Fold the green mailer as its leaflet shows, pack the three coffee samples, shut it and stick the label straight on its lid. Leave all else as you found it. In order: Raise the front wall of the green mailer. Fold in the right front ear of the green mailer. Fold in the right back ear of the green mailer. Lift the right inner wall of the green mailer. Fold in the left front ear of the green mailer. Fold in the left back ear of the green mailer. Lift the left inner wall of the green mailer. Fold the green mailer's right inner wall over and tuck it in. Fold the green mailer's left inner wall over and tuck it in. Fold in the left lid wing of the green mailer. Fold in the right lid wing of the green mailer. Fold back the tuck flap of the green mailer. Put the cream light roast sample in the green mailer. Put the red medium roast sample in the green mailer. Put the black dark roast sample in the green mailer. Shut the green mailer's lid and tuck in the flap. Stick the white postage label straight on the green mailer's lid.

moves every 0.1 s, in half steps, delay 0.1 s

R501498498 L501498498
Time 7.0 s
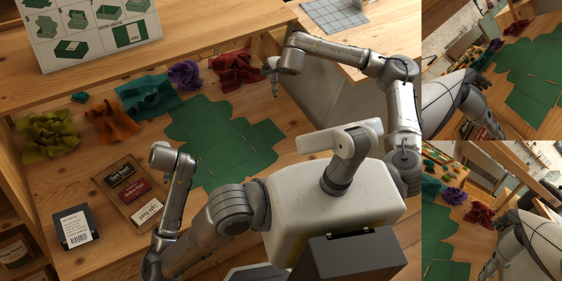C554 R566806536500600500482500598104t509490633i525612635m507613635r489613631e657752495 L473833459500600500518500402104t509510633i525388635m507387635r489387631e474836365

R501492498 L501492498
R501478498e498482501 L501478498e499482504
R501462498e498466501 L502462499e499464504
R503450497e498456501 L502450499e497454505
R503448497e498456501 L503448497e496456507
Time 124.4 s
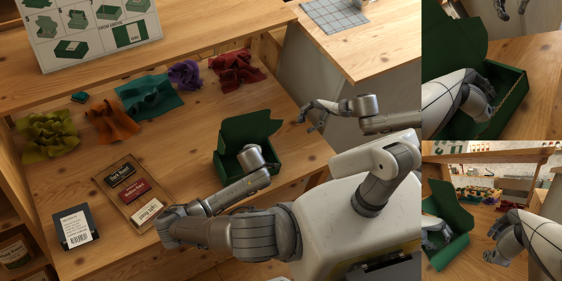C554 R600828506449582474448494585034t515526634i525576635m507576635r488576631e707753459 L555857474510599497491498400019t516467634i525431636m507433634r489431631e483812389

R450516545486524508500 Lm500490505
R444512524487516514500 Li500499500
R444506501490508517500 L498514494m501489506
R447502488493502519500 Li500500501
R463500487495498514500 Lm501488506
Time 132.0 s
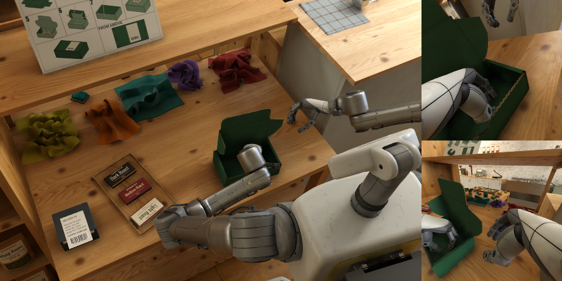C554 R591828505452583472440492580033t515526634i525575636m507575635r488576631e701751464 L555857474510599497491497400019t516467634i525431636m506433635r489431631e483812390

R460516557485532504500
R450516543486524508500 Lt500501500m501482506
R444514522487516512500
R444508499488508518500
R449504487491502519500 Lm501481507
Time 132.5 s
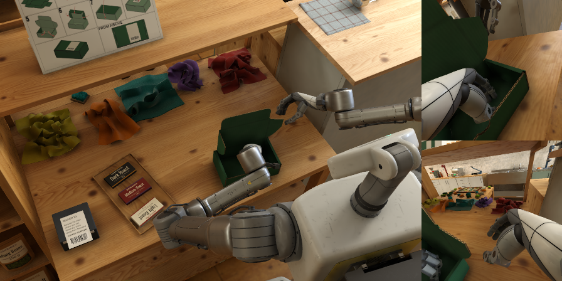C554 R579831516440575472459501591035t514525634i525576636m507576635r488577631e691762467 L555857474510599496491497400019t516467634i525431636m506433634r489431631e484812390

R465500487495500514500
R483500492498500507500 Lm501480507
R495500495
hold
Lm501479507
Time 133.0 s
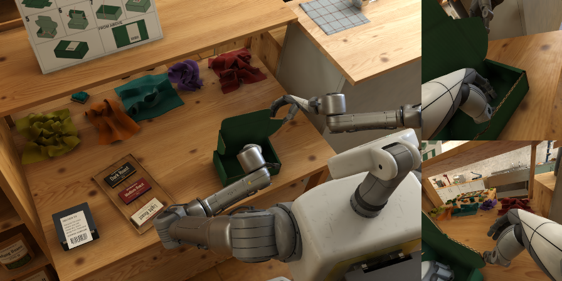C554 R573831513434568469459501591035t514525634i525576636m507576635r488577631e690767466 L555857474510599496491497400019t516467634i525431636m507433635r489431631e483812390

hold
R499500496501500502500
R504500476498500507500
R509502456495502512500 Lm501478507
R506502446494502516500
R493500446493504519500
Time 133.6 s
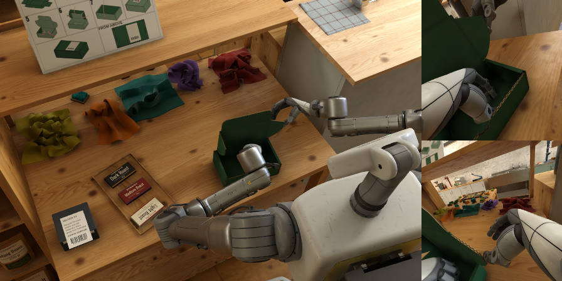C554 R574831509430565469459500591034t514525634i525576636m507576635r488577631e693772463 L555857474510599496491497400019t516468634i525431636m507433635r489431631e483812390

R478498452492504517500
R466496460494504514500t500499501i500498500m500498500r500498500 Lm501477507
R462494469496504509500t500502500i500497500m500499500
R463494477t500509498i500493498m500497499r500496500
R469494486t502519495i499488497m500494498
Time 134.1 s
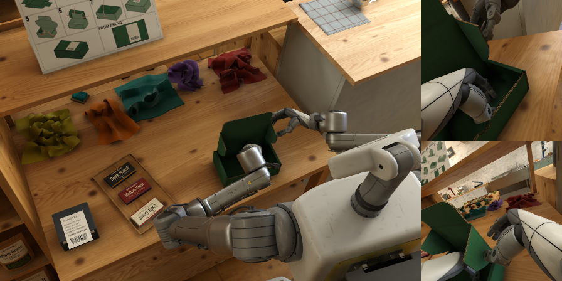C554 R569830498422553468462500593030t515528634i525575636m507575635r488576631e695786453 L555857474510599496491497400019t516468634i525431636m506433635r489431631e483812390

R473496491500502500500t502520494i499488497m500493498r500495500e481508505 Lm501477507
R476498496t501520493i499489497m500494498r500496500e481506507 Lm501476507
R477498498t500514495e481506507
R481496499t500514495i499488496m500495499r500496500 Lt500500501
R485494500t499512496i499489497r500496500
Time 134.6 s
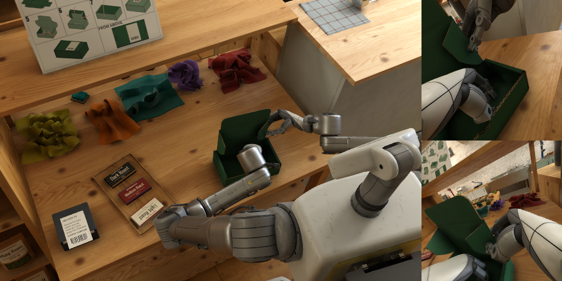C554 R562830496421553469464500593004t518545630i524564633m507567633r488570631e690789453 L555857474510599496491497400019t516468634i525431636m506433635r489431631e483811390

R489496499t499512496i499489497m500495500r500496500
R489496499t499514494i499488496m500496499r500497500 Lm501476507
R489496499t499515494i499487496m500495499r500497500 Lt500500499
R487498497t499516494r500497500 L501516496498500499500
R487498497t499516494m499495499
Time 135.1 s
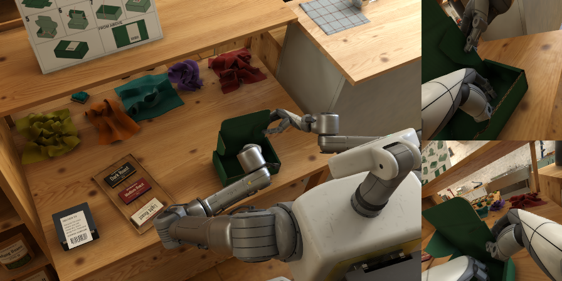C554 R561830497421553469464500593001t518545630i525561633m507563633r489564631e689790454 L555857474509600497491497400019t516467635i525431636m506431635r489431631e483811389

Rt499518492i498487495m499494498r500495498
R488498495t499519492 Lm502477507
Rt499519492i498486495m500494498 Lt500502500
Rt499519492i498487495
Rt499519492r500497499 Lm503477506
Rt499519492 Lt500502500
Rt498519492
Rt498519492 Lt500502501
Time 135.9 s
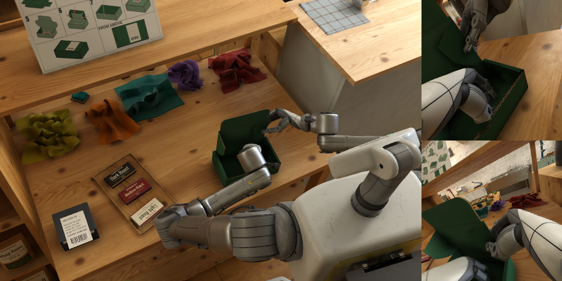C554 R561829497421553469464500593000t518545631i525561634m506562634r488563631e689790454 L555857474509600497491497400020t516467634i525431636m506430635r489431631e484811390

R493498496t498519492m500494497
R497498497t497516493i498490496 Lm502483506
R501498496t496510496i499493498m500496498r500498499 Lm502486506
R503498495t497506498i499496499m500497499 Lm501489506
R503498497t499502499i500498499m500499499r500499500 Lm500491505
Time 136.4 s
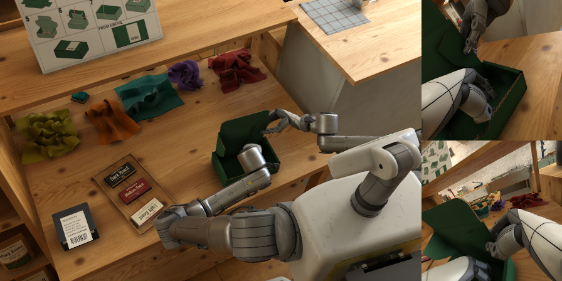C554 R561829497421553469463500593001t518545632i524561634m507563634r488563631e689790454 L555856474509600498491499400025t515469635i525431636m508423637r489431631e484812389

R504498499t500501500i500500499m500499500r500499500 Lt500499500m500492505
R508500500t500500499m500500499r500500499 Lm499494504
R513500503r500500499 Lm499495504
R523502508t500501499i500499500m500500499 Lm499496503
R531504514500498500500t500500499i500501500m500501500r500502500 Lm499498503
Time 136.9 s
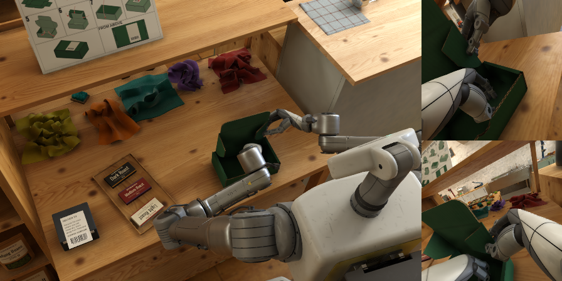C554 R563829497421553469463500593007t517541632i525564634m507565634r488564631e691789453 L555856474510600498491499400024t515468635i525431636m507424638r489431631e484812389

R543504519t499495500i500505500m499505500r500507500 Lm499499502
R550500522t499495501m500503500r500505500 Lm499500502
R556494524501500498500t498491502i500507501m500506501r500506500 Lm500501501
R558484523507500496500t499493502 Lm500502501
R539462514516504491500t498491502i500507501m500507501r500506500 Lm500503501
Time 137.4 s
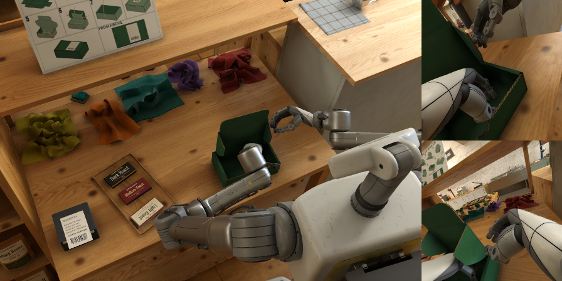C554 R576829503422554469463499593018t516535633i525570635m507570635r488571631e700780453 L556856475509600498491499400023t515468635i525431636m507426637r489431631e484812389

R513440501525508485500t499495501i500502500m500502500r500502500 Lm499504501
R495426491530508481500t499495500i500503500m500502500r500502500 Lm499505501
R491424490531508483500t500498500i500499500e507476509
R482426488529508484500e498478515 Lm500507500
R473430487525508487500e487482522 Lm500508500
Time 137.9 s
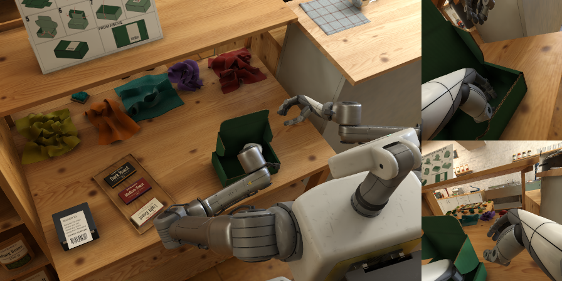C554 R579816504428568486467484593030t515528634i525574635m507574635r488574631e704776452 L556856475509600498490499400023t515468635i525431636m507426637r489431631e484812389

R453442480516504491500e469490531 Lm500509499
R437454476507502496500 Lm499510499
R450472483i500501500 Lm499509499
R475488490
hold
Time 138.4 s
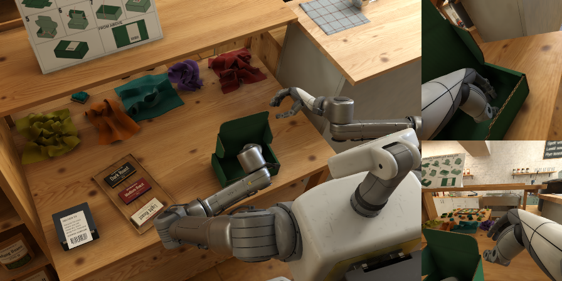C554 R569802500433574498470474592030t515527634i525573635m507574635r488575631e697774459 L555857475510600498491499400019t515468635i525431636m506433635r489431631e484812389

R499496496
Lm500498502
Lt500500499m500497502
R495500497t500502500i500499500m500499500r500499500 Lm500496502
R473500487502498499500t500503500m499500500r500497500 Lm500494502
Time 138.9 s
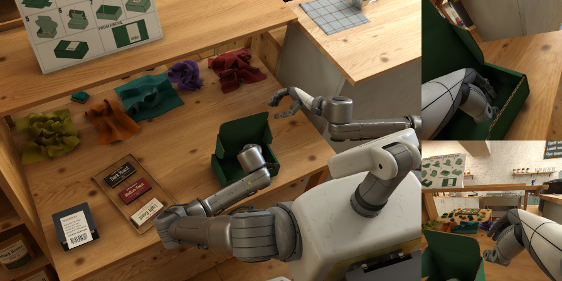C554 R568802500433574498469474592031t515527634i525574635m507574635r488575631e696774459 L555857474510599497491498400017t516467634i525431636m506437634r489431631e484812389

R449500475502496499500t501509498i499496499m500498499r500495500 Lm500493502
R438500470500494500500t500502500i500498500m500498500r500498500 Lm500493502
R438500470t500503500i500496500m500496500r500497500e448514523 Lm500492503
R447500473500496500500r500497500e453510519 Li500502500m501492503
R459500478502496499500t500503500i500496500m500496500r500496500 Li500502499m501491503
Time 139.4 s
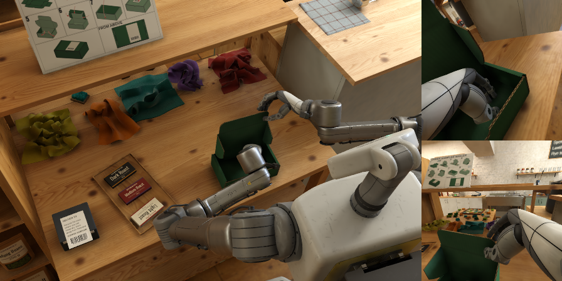C554 R556802494433574496466474591023t516532634i525571635m507572635r488571631e686778463 L555857474510599497491498400018t516467634i525430636m506435634r489431631e484812389

R477500486t500503500i500496500m500496500r500496500
R492500492502498501500t501503500i500496500m500496500r500496500 Lm501490503
R501500498505500503500t500503500i500496500m500496500r500496500 Lm500490504
R503500497t500503500i500496500m500496500r500496500 Li499503500m500489505
R501500496504500501500t500503500i500496500m500496500r500496500 Li499504500m500489505
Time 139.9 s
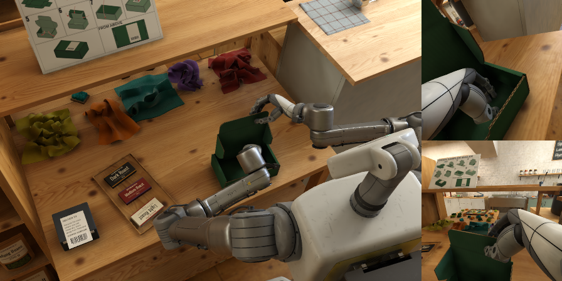C554 R551802491432573497465471589012t516537634i525564635m506565635r488564631e682781464 L555857474510599497491498400019t516467634i525430635m506434634r489431631e484812389

R501500496504500501500t500503500i500496500m500496500r500496500 Lm501488505
R499500498502500501500t500503500i500495500m500496500r500495500
Rt500503500i500495500m500496500r500495500 Lm501487505
R500500500t501503500i500495500m500496500r500496500 Li499505499
Rt500499500i500500499m500496500 Lm501486505
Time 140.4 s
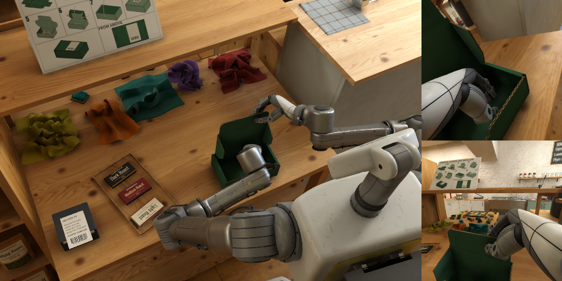C554 R551802491432573499465469588003t517540634i525559636m506560635r488558631e682783463 L555857474510599497491498400019t516467634i525430636m506434634r489431631e484812389

Rt500505498i499496498m500500499r500497500
Rt501513495i498491496m500499498 Lm501486506
R498500501507500502500t502521491i497487495m500497497 Li501498500m500486506
R498500501521500509500t502521492i497487495 Li501497501m500485507
R500502500530500512500t502520493
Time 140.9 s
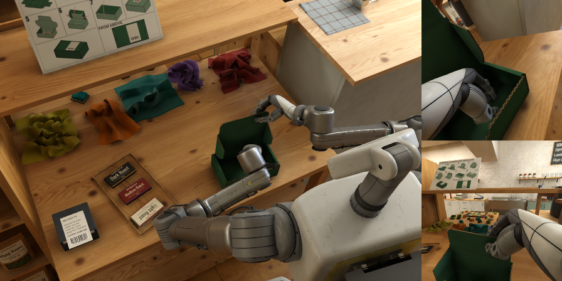C554 R551802491431572501466465587000t517543633i524558635m507557633r488554631e682787460 L555857474510599497491498400018t516467634i524434635m507433634r489431631e484812389

R500504500533500514500t501519493i498486494
R499506502535500515500t501518493i498485494m499496499e495570443 Li500499500m501484506
R497510505535500515500t501518493
R495514505535500513500t501518493
R496516507535500513500t501517493i498483493 Lm501483507
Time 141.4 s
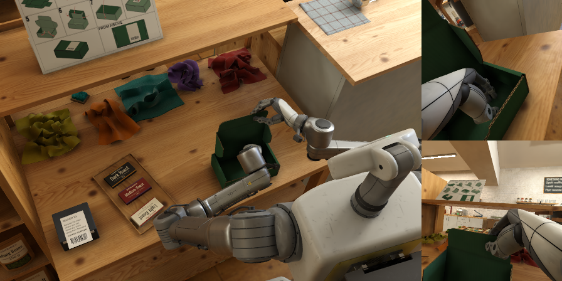C554 R550803492423559522472437572000t518544633i524561636m506556634r488554631e680805445 L555857474509600497491498400019t516467634i525432635m506432634r489431631e484812389

R492520508533498516500t501517493i498483493m500497498
R490524509528498513500t500517493i498484494
R491530511525500510500t500517493
R492546515525500508500t500515494i497482493m500496498e301600300 Lm501482507
R492560515525500508500t500515494i496481492e295558330
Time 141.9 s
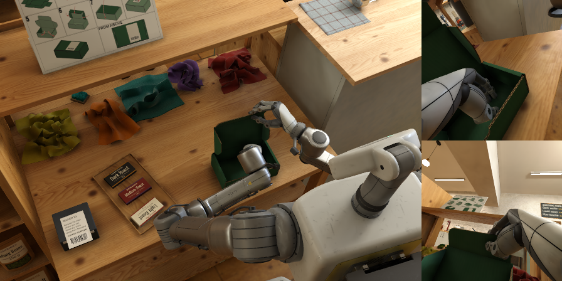C554 R549805495417544534479419554000t518545633i525561636m506557634r488554631e664826419 L555857474509600497491498400019t516467634i525431635m506433635r489431631e484812389

R492562515524502510500t499513495m500493497r501494497e343516398
R491558519522502511500t499514494i496485493r501490496e398496455 Lm501482506
R494544516514502506500t500516494i499488495r501488495e446494486
Rt500518493i500490496e478496496 Lm501481506
R500512500498500501500t500519493i499492497r500487494
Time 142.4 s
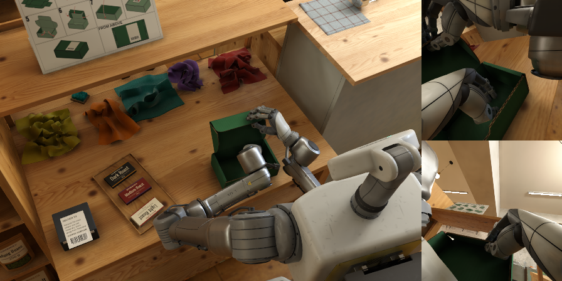C554 R548817500415530543485407535000t517542634i524556635m507559635r489561634e629832395 L555857474509600497491498400019t516467634i525431635m507433635r489431631e484812390

R499508498t500519493
Rt500519493 Lm501480506
Rt500516494i499493497m499493497r501490496
R502490493486500495500t500507498i500497499m500497499r501495498e547506512
R505464486473500491500t500499500i501500500m501500500r500499500e611508542 Lm500479506
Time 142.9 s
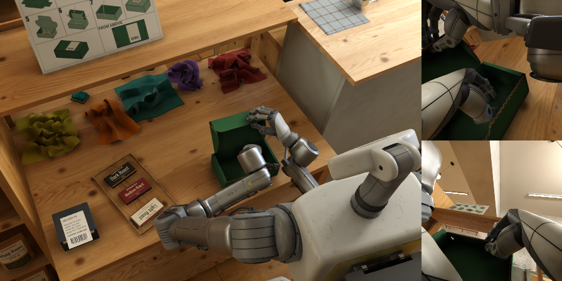C554 R548817500415530543485408535000t517542634i525556635m506559635r488562633e629832395 L555857474509600497491498400019t516467634i525431635m507432635r489431631e484812389

R507458479468500490500i500501500m500501500r500501500e638498570
R505466480473500493500t500501500i499499500m499500500r499500500e632480588
R502472485478498494500t500501500i499499500m499500500r500501500e616462599
R502482485481498493500t500500499i499499500m500501500r500501500e603450602
R505482486484500494500t499496499i500503499m501504500r500505500e587442598 Lm501479507
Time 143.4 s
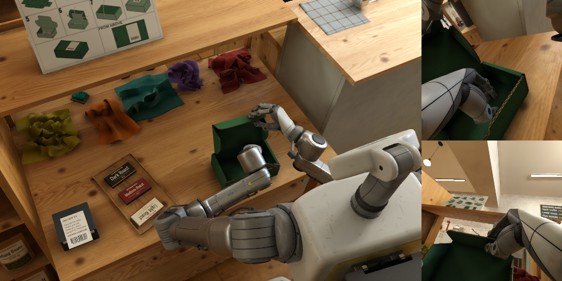C554 R549809495418546533478420556002t517541634i525558636m506560635r488562633e660829413 L555857474509600497491498400019t516467634i525431635m506432635r489431631e484812389

R506484486484500496500t500497499i500505499m501502500r500502500e574436594 L498514499
R509474479482500495500t499496500i500506499m500503500r500503500e567426593 L486492494498498499500
R514464467479500491500t500498500i500504500r500502499 L468460490498494499500m501479507
R523458456480498489500t499496501i500505501m500506501r500505499 L458434489498490499500
R535458447484494488500t500498501i500503501m500503501r501502499 L459418486498490501500t500501501m500507498r500499500
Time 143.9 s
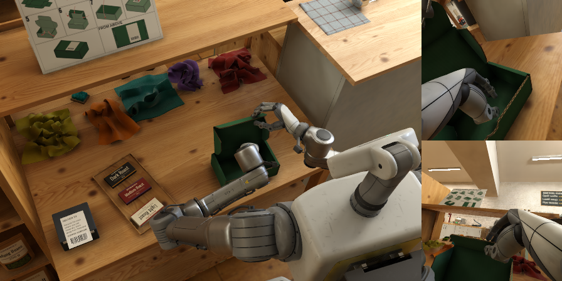C554 R552803489421556525474432568011t516537634i525563635m507564635r488566633e680812437 L551852473510599496494497400029t516467634i525431635m507412642r489431631e481811388

R559476451493486489500t499495500i500505500m500506500r501504499 L469414486500492500500m499515496e466466512
R583502463505476488500t500499500i500501500m500501500r500499499 L480416487t500501500i500499500m499516495
R597522475511470489500t499496500i500504500m500504500r500503499 L490440486501502502500t500503500i500497500m500508496r500497500
R598530479514468490500t500498500i500502500m500501500r500501500 L496470485499506504500t500500499i500499500m500505497r500499500
R584534487514466490500t499495500i500505500m500505500r500505500 L499490480499506504500t499503500i500496500m500499499r500497500
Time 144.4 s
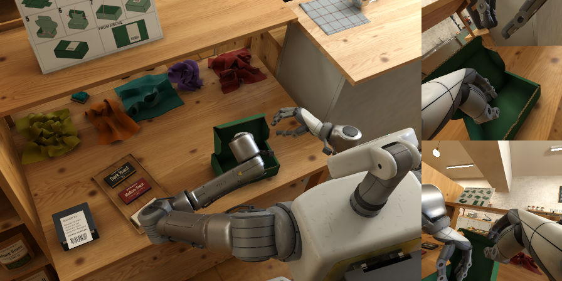C554 R571802478424564512455435562021t516532634i525569635m507569636r489569631e702795439 L545833470510599497497497400024t515469634i525430635m507428636r489429631e473804390

R563536495515466487500t500499500i500501500m500501500r500501500 L498494478501506504500t500501500i500499500m500500499r500499500
R545538504515466487500t499497500i500504500m500504500r500504500 L496496478501508502500t499505500i500495500m500496500r500496500
R534538509516466489500t500499500i500501500m500501500r500501500 L496498478501508502500t500501500i500499500m500499500r500499500
R528538513514466490500t499496500i500504500m500504500r500504500 L496498478501508504500t499504500i500496500m500496500r500496500
R527538513513466488500t500499500i500501500m500501500r500501500e491490521 L498496478503508503500t500501500i500499500m500499500r500499500
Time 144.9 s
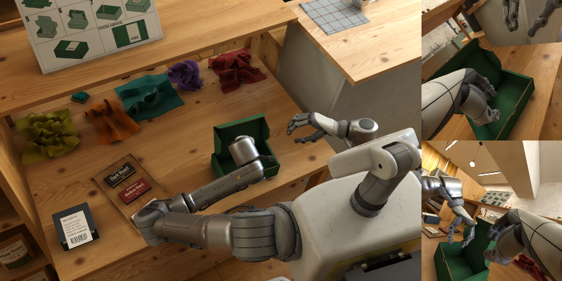C554 R585812478429571499434434536028t515528634i525573635m507573635r489574631e713790431 L544832465506600497491498400030t515472634i525426635m507426635r488426631e471802388

R527538513515466487500t499496500i500504500m500504500r500504500 L500496477503508503500t499504500i500496500m500496500r500496500
R528536511515466487500t500499500i500501500m500501500r500501500 L498496478501508504500t500501500i500499500m500499500r500499500
R524538510515468487500t499496500i500504500m500504500r500504500 L496496478501508504500t499504500i500497500m500496500r500496500
R515540510515468487500t500499500i500501500m500501500r500501500 L498496478501508502500t500501500i500499500m500499500r500499500
R504546507513468488500t499496500i500504500m500504500r500504500 L498496478501506502500t499504500i500496500m500496500r500496500
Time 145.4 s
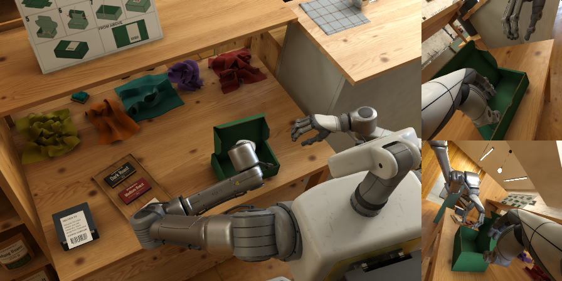C554 R593824481440579489420440501037t514524634i525577635m507578636r489578631e709786439 L544831459503600499483499401038t514476634i525422635m507422635r488421631e467801384

R495550505513466486500t500499500i500501500m500501500r500501500 L498496478501506502500t500501500i500499500m500499500r501500500
R489550505513468488500t499496500i500504500m500504500r500504500 L494496477501506504500t499504500i500497500m500497500r500497500
R487548504513470488500t499493500i500506500m500506500r500506500 L485498475501504504500t500501500i499500500m499500500r500499500
R490534501510478491500t498490500i500509500m500509500r500509500 L463500473501494502500t499504500i500496500m500496500r500496500
R494516500507490494500t498489500i500511500m500511500r500510500 L435500468500482500500t499506500i500494500m500494500r500494500
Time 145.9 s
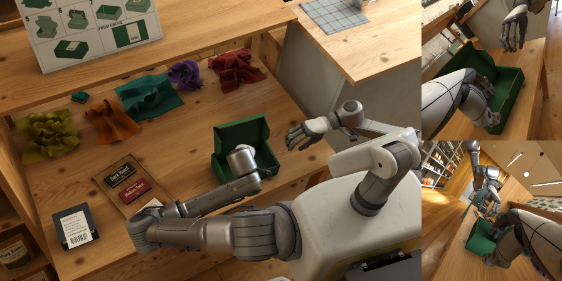C554 R591837483452586483418449473051t513517634i525584635m507585636r489585631e699787449 L540831453500600500481500402044t514480634i524419635m506419635r489418631e464800379

R497504497503496497500t498489500i500511500m500511500r500511500 L413502464500474500500t499509500i500490500m500490500r500491500e459480428
Rt498489500i500511500m500511500r500511500 L401502465500468500500e458474422
Rt499493500 L397504466501466502500e462474421
L397506466501466502500r500498500e468472422
L401508465501464502500t500501500e473470424
